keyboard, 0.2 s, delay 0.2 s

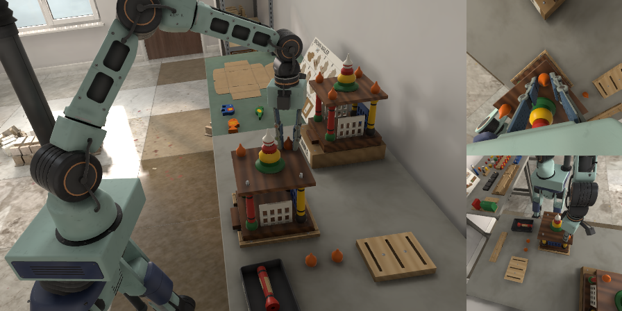R 103 555 877, 0 100 0, 94 0 -33, 30. Base. Camera 765, -6 55 83, 99 10 0

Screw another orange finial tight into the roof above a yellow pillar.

> q26 z12
